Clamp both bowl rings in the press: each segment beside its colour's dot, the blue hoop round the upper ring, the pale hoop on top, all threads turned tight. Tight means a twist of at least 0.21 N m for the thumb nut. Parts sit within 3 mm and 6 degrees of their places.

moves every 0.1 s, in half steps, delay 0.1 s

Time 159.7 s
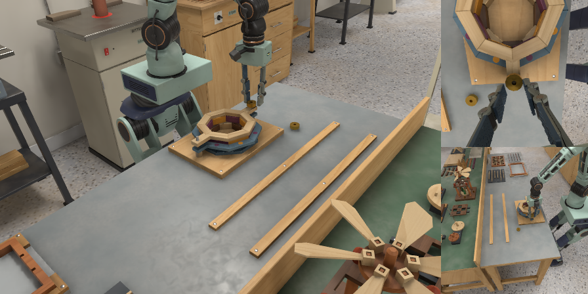C534 R520638522500600500415500553035e470509564

hold
hold
R506500512499500502500
R514500525
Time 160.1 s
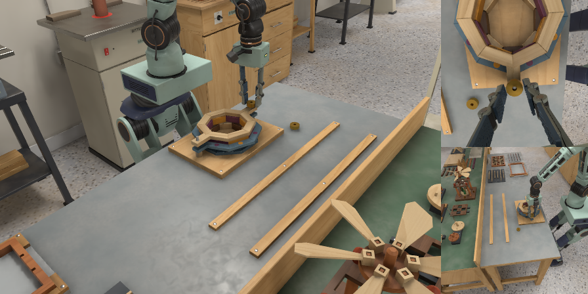C534 R519638521501600501415500553035e469509563

R511500528
R499500514
R476500475
R461500439
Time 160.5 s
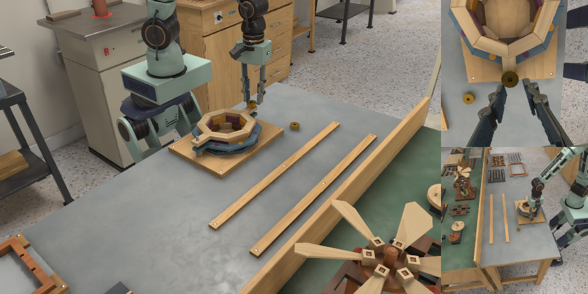C534 R521638526500600500415500553035e469509565

R470500443
R499500477
R533500527499500502500
R544500562
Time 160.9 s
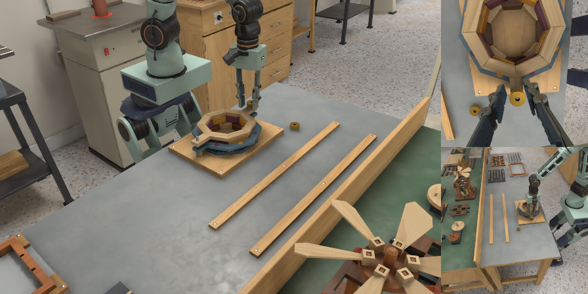C534 R517638517500600500415500553035e470510562

R528500556
R499500524
R466500472
R458500439
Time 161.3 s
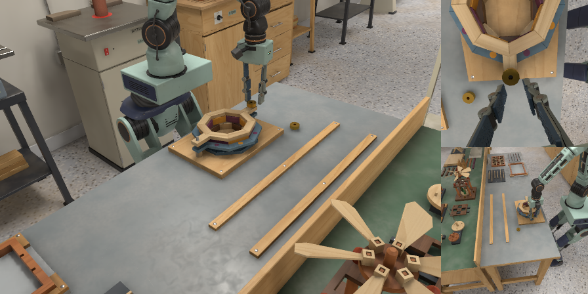C534 R521638526499600500415499552035e470509565

R478502466
R508500509
R519500521
hold
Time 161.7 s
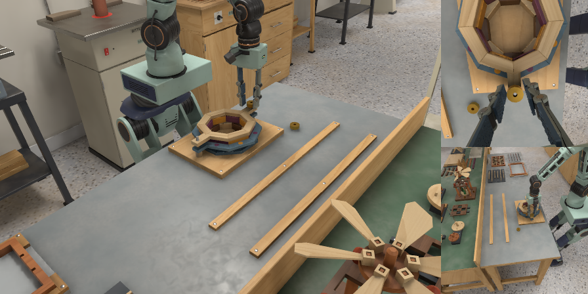C534 R518638520500600500415500553035e469509563

hold
R500500500
R502496501500500500511
R503474500500498500500
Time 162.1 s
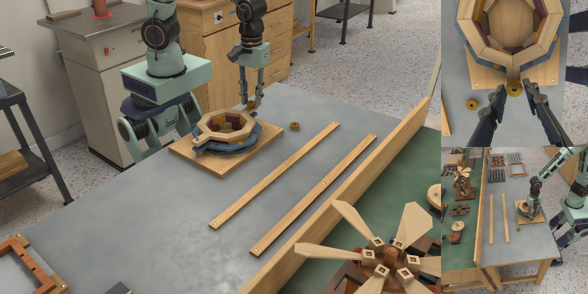C534 R519638521500600500415500553035e470510563

R508450499500490500500
R532442494500460500500
R560450487500428500500
R572488484502412501500
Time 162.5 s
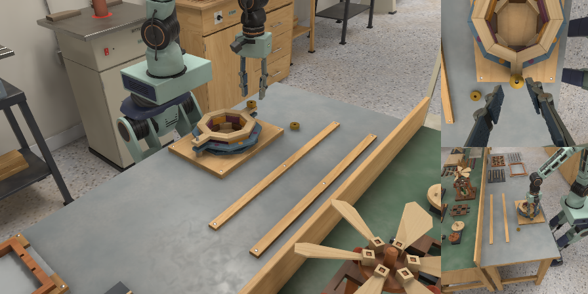C534 R522629521500600500409500541046e466508565

R572526484502404501500
R568546486502404501500
R566550484501406498500
R569554484501406498500
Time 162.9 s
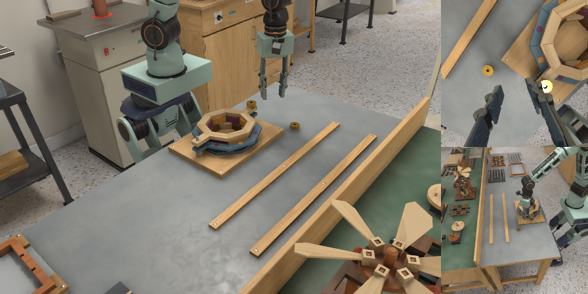C534 R537632517499600500404499473046e478513559

R571556485501412498500
R558550488501436498500
R540540493500460497500
R521522495500482497500
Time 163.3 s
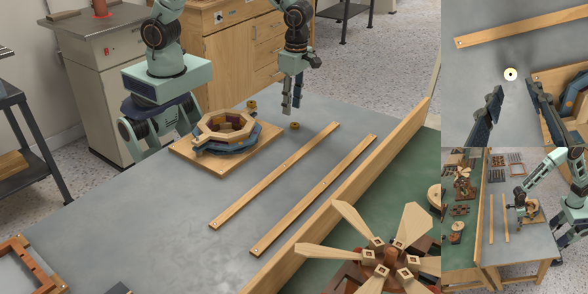C534 R551643514499600501437500423046e491522550

R507506498498494499500
hold
hold
hold
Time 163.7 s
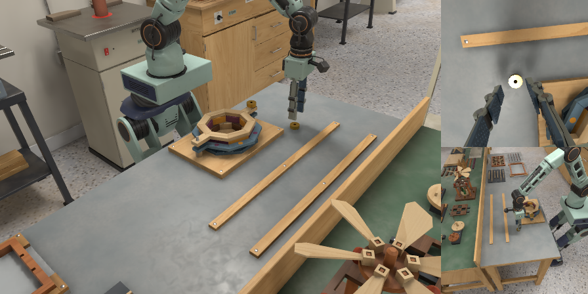C534 R554646514500600500444500417046e494524549

hold
R498524499500490500500
R497546498500482500500
R497552498500486500500
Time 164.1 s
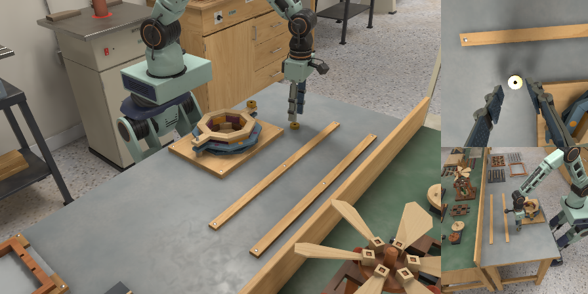C534 R554649514500600500448500415046e494524548

R499540502501492498500
R499524502
hold
hold
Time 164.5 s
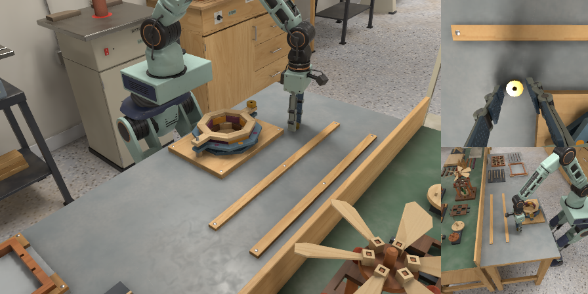C534 R554656513500600501452501412046e497528545

R500498500498500499471
hold
hold
hold
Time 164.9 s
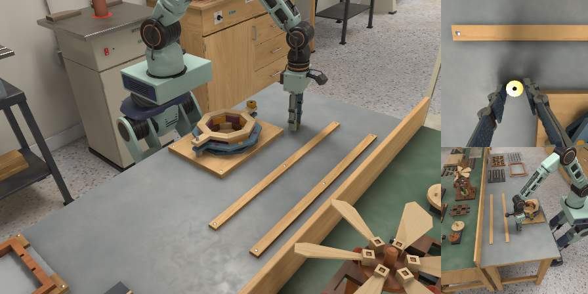C534 R554656513501600500452500412031e497527546

hold
hold
hold
hold
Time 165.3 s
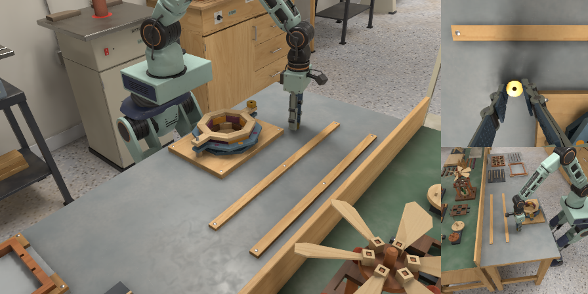C534 R554656513501600500452500412029e497527546

R494472495500498500500
R483444490502494501500
R455426477502478501500
R428428466500462500500
